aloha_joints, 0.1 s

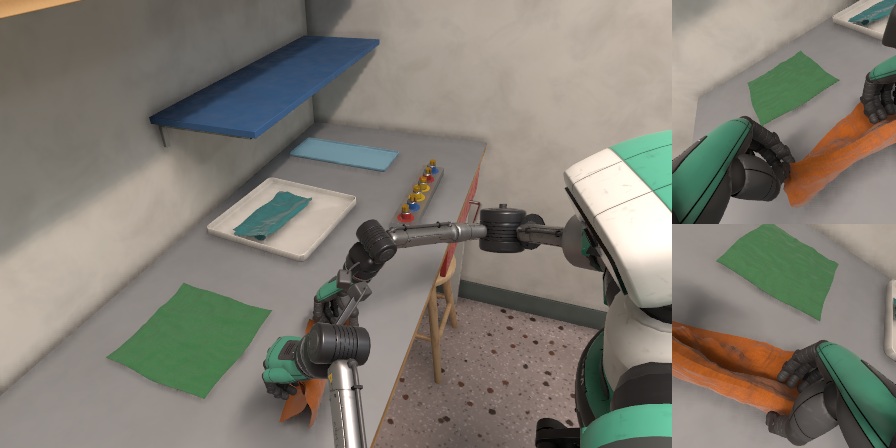R joints 74 35 -57 103 51 -88 61, 567 -79 45, -21 18 -96, 97 -4 -22, 37, tips 15 21 124, 21 73 125, 4 73 125, -13 74 122, -28 76 110. L joints 77 46 -56 115 53 -80 60, 558 91 109, -1 -22 -98, -100 7 0, 0, tips 15 -52 119, 22 -59 125, 4 -56 125, -12 -52 122, -28 -54 109. Torso joints 151. Base. Camera 277 526 760, 35 -75 -56, -92 -40 -5
[1.350, 0.808, -0.983, 2.015, 0.930, -1.388, 1.044, 0.00, 0.015, -0.052, 0.119, 0.022, -0.059, 0.125, 0.004, -0.056, 0.125, -0.012, -0.052, 0.122, -0.028, -0.054, 0.109, 1.284, 0.619, -0.987, 1.789, 0.898, -1.534, 1.057, 0.39, 0.015, 0.021, 0.124, 0.021, 0.073, 0.125, 0.004, 0.073, 0.125, -0.013, 0.074, 0.122, -0.028, 0.076, 0.110, 0.151, 0.000, 0.000, 0.000]

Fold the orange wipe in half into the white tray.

[1.350, 0.808, -0.983, 2.015, 0.930, -1.388, 1.044, 0.00, 0.022, -0.086, 0.092, 0.019, -0.030, 0.110, 0.005, -0.042, 0.118, -0.012, -0.052, 0.122, -0.028, -0.055, 0.109, 1.300, 0.593, -0.983, 1.731, 0.941, -1.562, 1.031, 0.46, 0.015, 0.017, 0.124, 0.021, 0.076, 0.125, 0.004, 0.076, 0.125, -0.013, 0.077, 0.122, -0.028, 0.079, 0.110, 0.151, 0.000, 0.000, 0.000]
